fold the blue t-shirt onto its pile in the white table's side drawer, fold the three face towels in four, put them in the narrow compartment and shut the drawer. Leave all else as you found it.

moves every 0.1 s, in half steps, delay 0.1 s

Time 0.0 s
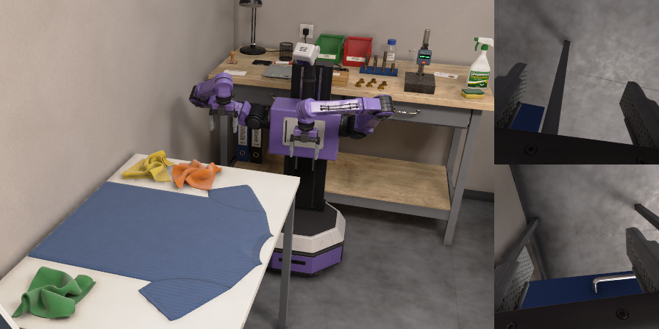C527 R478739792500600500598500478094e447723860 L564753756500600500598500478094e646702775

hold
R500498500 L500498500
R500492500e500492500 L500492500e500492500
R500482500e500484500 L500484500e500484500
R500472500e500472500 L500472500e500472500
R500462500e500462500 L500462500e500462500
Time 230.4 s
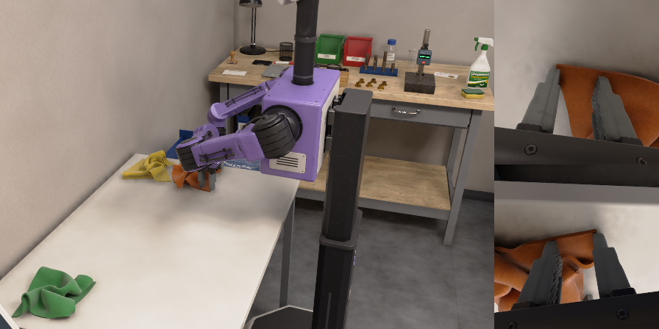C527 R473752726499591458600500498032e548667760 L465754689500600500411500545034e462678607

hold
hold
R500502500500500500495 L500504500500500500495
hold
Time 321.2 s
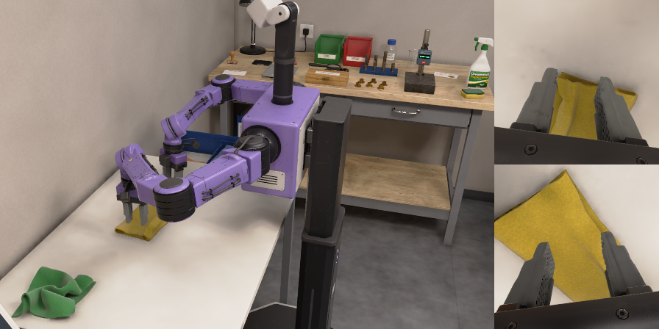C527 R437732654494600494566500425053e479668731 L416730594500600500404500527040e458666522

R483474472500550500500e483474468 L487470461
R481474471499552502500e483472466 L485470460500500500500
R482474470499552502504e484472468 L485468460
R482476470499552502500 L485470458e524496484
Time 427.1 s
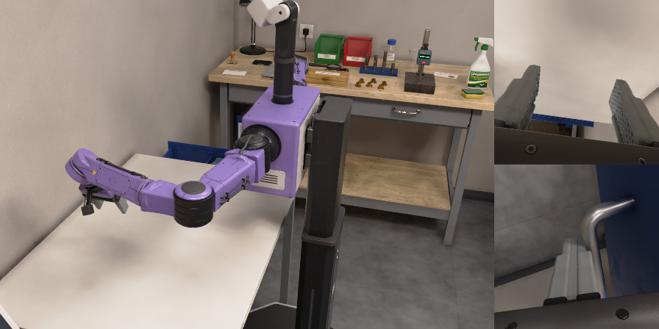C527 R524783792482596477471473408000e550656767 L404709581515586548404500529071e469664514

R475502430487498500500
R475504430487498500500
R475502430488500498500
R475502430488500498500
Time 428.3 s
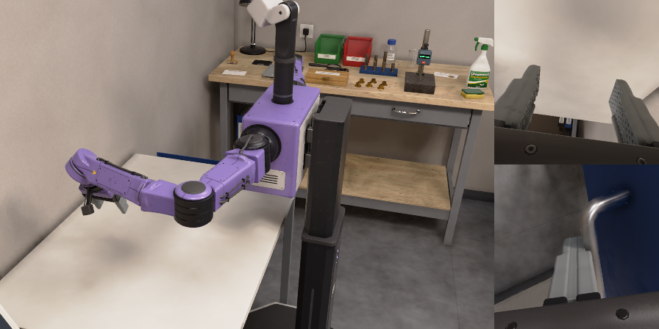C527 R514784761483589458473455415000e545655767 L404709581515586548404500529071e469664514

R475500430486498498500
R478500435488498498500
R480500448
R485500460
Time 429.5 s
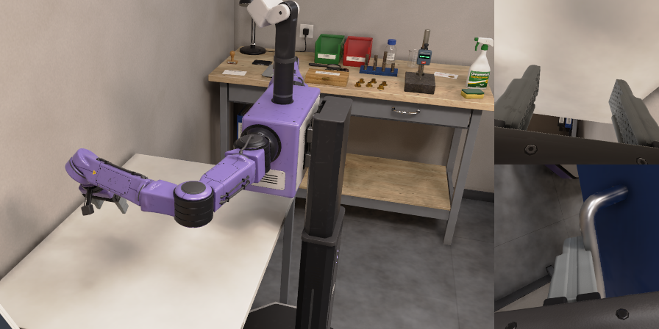C527 R508784743485587452474450417000e541656767 L404709581515586548404500529071e469664514

hold
hold
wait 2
R497500497
R496500493
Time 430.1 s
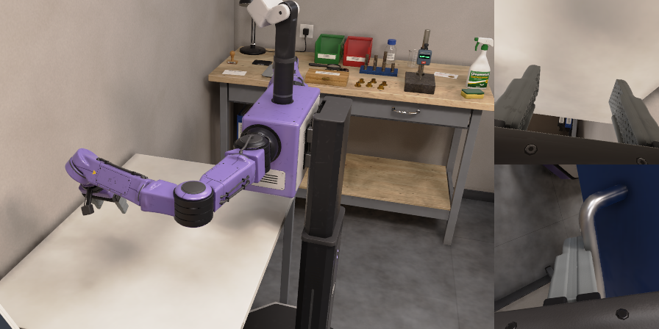C527 R508784742485586452474450418000e541656767 L404709581515586548404500529071e469664514

R493500489
R493498488
R493498488
R496498486
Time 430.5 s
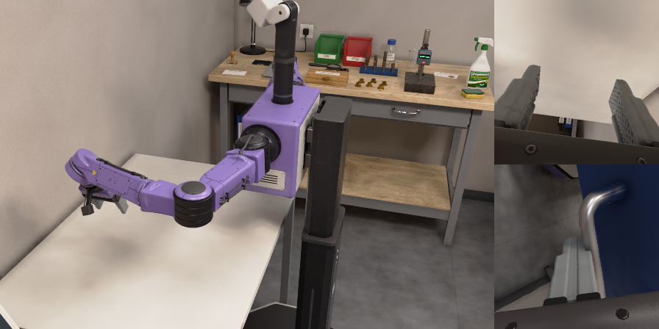C527 R507784741485587452474450418000e540656767 L404709581515586548404500529071e469664514

R496500486
R496500486
hold
hold
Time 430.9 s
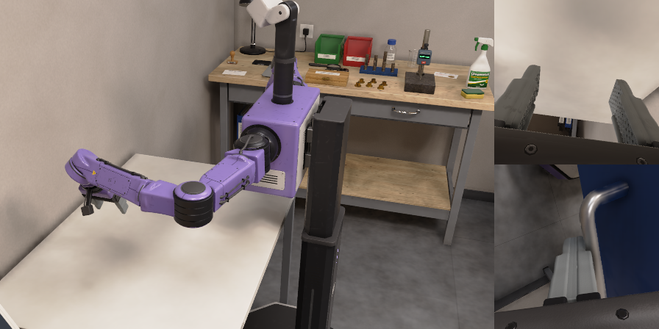C527 R507784739485587452474450418000e539656767 L404709581515586548404500529071e469664514

R499500496
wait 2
R503496509502500501500
R510492524502500499500
R513488539505500497500
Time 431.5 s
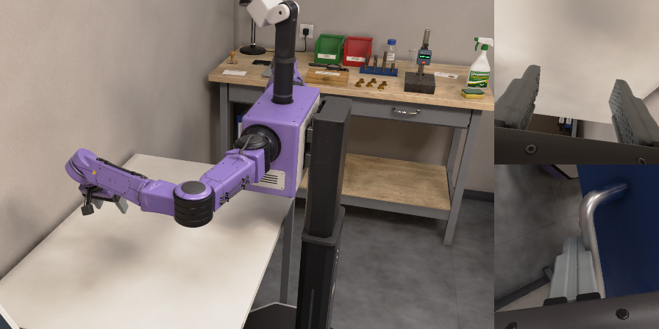C527 R507784739485587453474450417000e539655767 L404709581515586548404500529071e469664514

R515488546505500497500
R515488548507500498500
R515486548507500498510
R513472554511500497500
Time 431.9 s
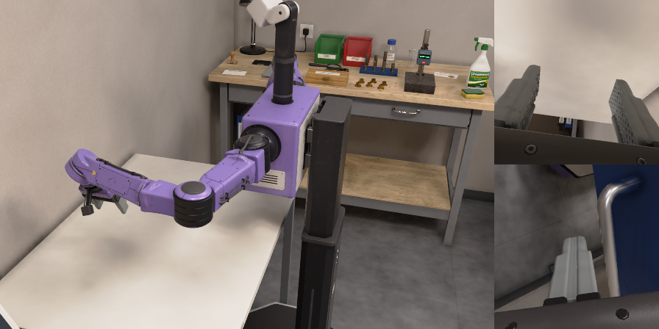C527 R509782746486588455473453416000e540652767 L404709581515586548404500529071e469664514

R511458560514500496510
R510446564516500494500
R510442566519500493510
R510440566519500493500
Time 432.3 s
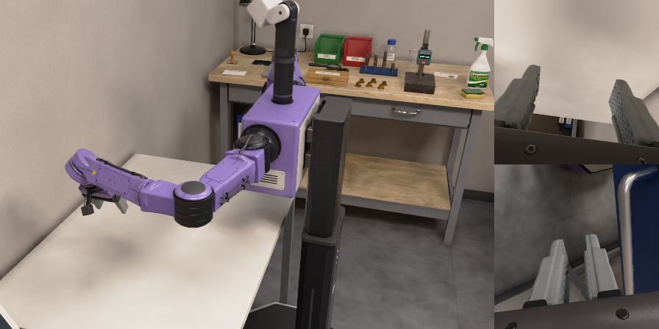C527 R511776755487591461472459413030e539644765 L404709581515586548404500529071e469664514

R509438567519500493510
R510438566519500493500
R508436565519500493508
R502426557521500494500
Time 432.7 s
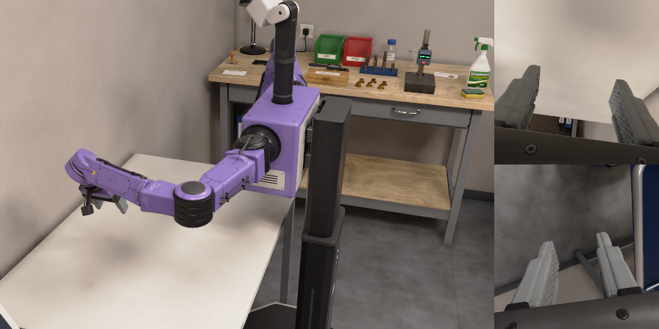C527 R512767765491595471471469409048e536634761 L404709581515586548404500529071e469664514

R493412550521500494507
R485400542523500492500
R482394539523500492508
R481394534523500492500
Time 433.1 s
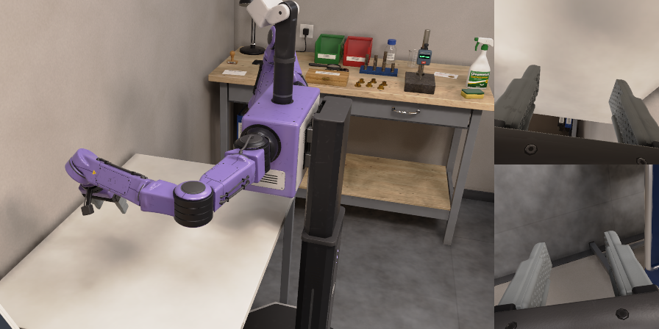C527 R511756772493598480470479407055e534624755 L404709581515586548404500529071e469664514

R481394534523500492507
R483394537523500492500
R483398535521500492500
R486424525516500494500
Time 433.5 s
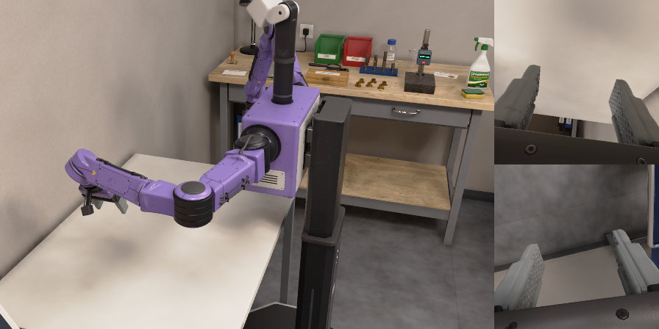C527 R508737778498600494470494405070e529609741 L404709581515586548404500529071e469664514

hold
hold
hold
hold
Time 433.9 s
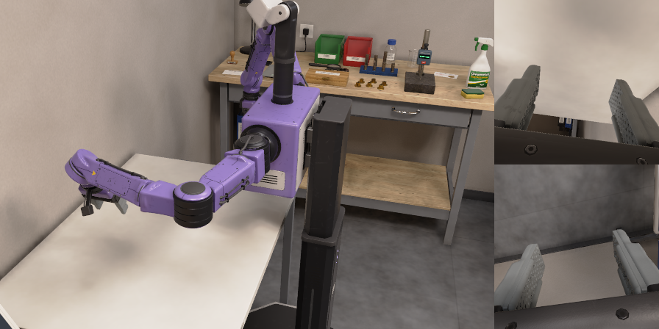C527 R507730780500600500470500405070e527606736 L404709581515586548404500529071e469664514

hold
hold
hold
hold
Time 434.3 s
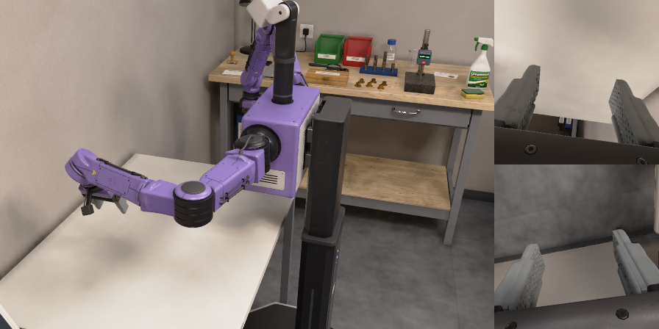C527 R507730780500600500470500405070e527606736 L404709581515586548404500529071e469664514

hold
hold
hold
hold
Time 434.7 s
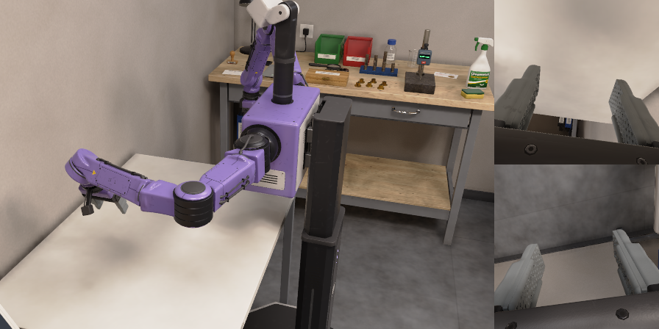C527 R507730780500600500470500405070e527606736 L404709581515586548404500529071e469664514

hold
hold
hold
